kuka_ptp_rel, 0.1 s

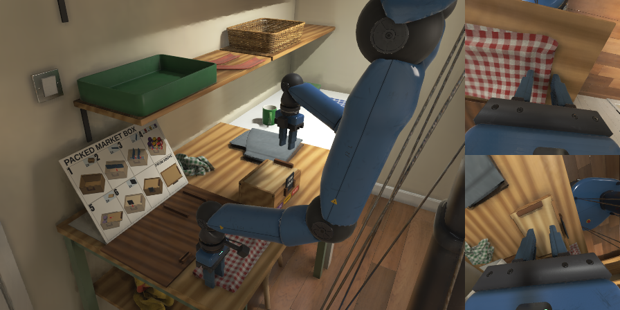R joints 16 4 106 0 -109 -90, 437 -319 207, 0 0 -100, -96 28 0, 30. L joints -2 2 72 2 -74 1, 423 193 13, 0 -4 -100, 1 100 -4, 36. Torso joints 837. Base. Camera 5 806 815, 44 -75 -48, -86 -51 0

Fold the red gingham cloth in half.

R: PTP_REL {A1 0.02, A2 0.03, A3 -0.05, A4 0.01, A5 0.01, A6 -0.02}
L: PTP_REL {A1 -0.13, A2 0.10, A3 -0.14, A4 -0.08, A5 0.03, A6 0.14}
L: GRIP(45.7)
